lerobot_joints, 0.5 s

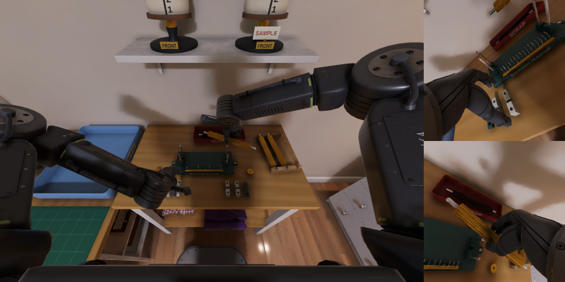R joints 111 19 -122 103 78 -71 108, 518 -66 151, -18 3 -98, 90 -39 -18, 17, tips 12 26 104, 20 55 105, 4 55 106, -9 36 47, -18 35 43. L joints 97 41 -133 143 26 -81 123, 368 141 70, 0 0 -100, -100 -10 0, 74, tips 13 4 104, 20 -82 106, 5 -83 106, -8 -34 56, -18 -33 50. Torso joints 720. Base. Head 0 49. Camera 133 1 587, 66 0 -75, 0 -100 0
{"right_j1.pos": 110.9, "right_j2.pos": 19.3, "right_j3.pos": -122.2, "right_j4.pos": 102.6, "right_j5.pos": 77.8, "right_j6.pos": -70.7, "right_j7.pos": 107.7, "right_grip.pos": 21, "right_thumb_x.pos": 12.3, "right_thumb_y.pos": 25.7, "right_thumb_z.pos": 104.2, "right_index_x.pos": 20.0, "right_index_y.pos": 54.8, "right_index_z.pos": 105.4, "right_middle_x.pos": 4.5, "right_middle_y.pos": 55.1, "right_middle_z.pos": 105.7, "right_ring_x.pos": -8.9, "right_ring_y.pos": 35.6, "right_ring_z.pos": 47.0, "right_little_x.pos": -18.4, "right_little_y.pos": 35.1, "right_little_z.pos": 42.5, "left_j1.pos": 97.1, "left_j2.pos": 40.7, "left_j3.pos": -133.1, "left_j4.pos": 142.8, "left_j5.pos": 26.5, "left_j6.pos": -81.3, "left_j7.pos": 123.4, "left_grip.pos": 92, "left_thumb_x.pos": 12.5, "left_thumb_y.pos": 3.9, "left_thumb_z.pos": 104.4, "left_index_x.pos": 20.3, "left_index_y.pos": -82.4, "left_index_z.pos": 105.8, "left_middle_x.pos": 5.4, "left_middle_y.pos": -82.7, "left_middle_z.pos": 105.5, "left_ring_x.pos": -7.9, "left_ring_y.pos": -34.1, "left_ring_z.pos": 55.6, "left_little_x.pos": -18.3, "left_little_y.pos": -32.5, "left_little_z.pos": 50.0, "t1.pos": 719.7, "forward.pos": 0.0, "left.pos": 0.0, "turn_left.pos": 0.0, "pan.pos": 0.1, "tilt.pos": 48.8}

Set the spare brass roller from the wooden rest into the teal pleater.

{"right_j1.pos": 106.1, "right_j2.pos": 10.7, "right_j3.pos": -115.9, "right_j4.pos": 96.5, "right_j5.pos": 78.9, "right_j6.pos": -65.1, "right_j7.pos": 91.8, "right_grip.pos": 2, "right_thumb_x.pos": 13.8, "right_thumb_y.pos": 45.9, "right_thumb_z.pos": 96.4, "right_index_x.pos": 18.0, "right_index_y.pos": 44.0, "right_index_z.pos": 101.5, "right_middle_x.pos": 4.3, "right_middle_y.pos": 43.9, "right_middle_z.pos": 101.2, "right_ring_x.pos": -9.1, "right_ring_y.pos": 35.9, "right_ring_z.pos": 46.9, "right_little_x.pos": -18.1, "right_little_y.pos": 35.1, "right_little_z.pos": 42.5, "left_j1.pos": 97.1, "left_j2.pos": 40.7, "left_j3.pos": -133.1, "left_j4.pos": 142.8, "left_j5.pos": 26.4, "left_j6.pos": -81.4, "left_j7.pos": 123.4, "left_grip.pos": 92, "left_thumb_x.pos": 12.6, "left_thumb_y.pos": 3.9, "left_thumb_z.pos": 104.4, "left_index_x.pos": 20.3, "left_index_y.pos": -83.1, "left_index_z.pos": 105.4, "left_middle_x.pos": 5.4, "left_middle_y.pos": -82.9, "left_middle_z.pos": 105.5, "left_ring_x.pos": -7.9, "left_ring_y.pos": -34.2, "left_ring_z.pos": 55.7, "left_little_x.pos": -18.2, "left_little_y.pos": -32.5, "left_little_z.pos": 49.9, "t1.pos": 719.8, "forward.pos": 0.2, "left.pos": 0.0, "turn_left.pos": 0.0, "pan.pos": 0.2, "tilt.pos": 48.8}
